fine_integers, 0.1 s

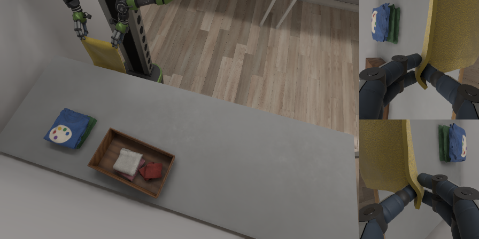R 221 -114 986, 77 26 -58, 60 0 80, 0, tips 0 -7 147, 12 6 148, -12 5 148. L 222 117 987, 77 -26 -59, -61 0 -80, 0, tips 0 9 146, 12 -5 148, -12 -7 146. Base. Camera 887 732 1835, -33 -9 -94, -28 96 1
22105,-11364,98632,16177,18378,10875,0,0,-713,14667,1152,636,14797,-1151,540,14773,22221,11717,98731,-16183,18417,-10833,0,0,864,14633,1152,-526,14793,-1151,-707,14640,0,0,0

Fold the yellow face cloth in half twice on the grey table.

22163,-11328,96788,16501,18624,10635,0,0,778,13930,1152,-575,14265,-1152,-637,14247,22284,11755,96794,-16416,18626,-10592,0,0,-524,14001,1152,673,14226,-1151,87,14339,-1,0,-1
